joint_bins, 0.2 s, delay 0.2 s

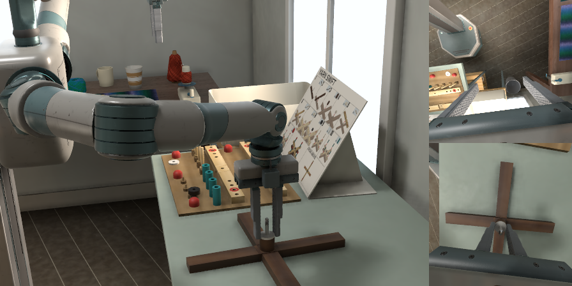R joints 108 65 -117 105 -86 78 -53, 556 -440 63, 0 -1 -100, 100 1 0, 32. L joints 2 118 13 103 121 -97 18, 424 541 345, 0 0 -100, 0 100 0, 128. Torso joints 624. Base. Camera 267 -1494 673, 16 93 -34, 98 -18 -4

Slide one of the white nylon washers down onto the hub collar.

129 128 128 128 129 130 128 93 128 128 128 128 128 128 128 255 128 128 128 128
